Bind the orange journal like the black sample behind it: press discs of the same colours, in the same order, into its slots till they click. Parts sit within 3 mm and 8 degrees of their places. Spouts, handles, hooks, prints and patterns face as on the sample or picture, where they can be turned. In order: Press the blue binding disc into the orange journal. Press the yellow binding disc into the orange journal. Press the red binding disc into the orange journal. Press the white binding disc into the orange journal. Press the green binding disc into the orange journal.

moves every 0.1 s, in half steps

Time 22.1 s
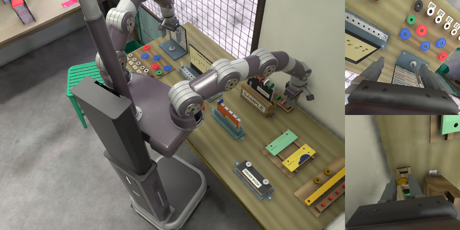C554 R615792472507600505420508441032e560695443 L468765572500600500420500561094e444659527

R498462499
R497438498
R497418498501500498500
R498406496
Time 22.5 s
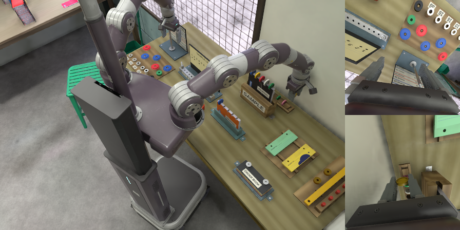C554 R615778471508599506420510441032e558684443 L467765572500600500420500561094e444659527

R497402498502500497500
R498398499503500495500
R496396499503500495500
R482398497502500497500
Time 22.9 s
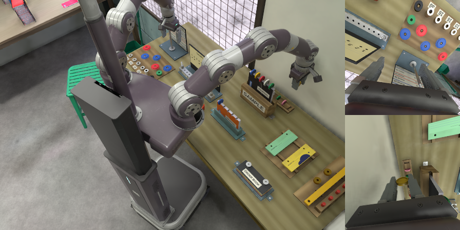C554 R614758471512599508420514442032e554668440 L467765572500600500420500561094e444659527

R463402496502500497500
R434422492
R406446487
R390474485
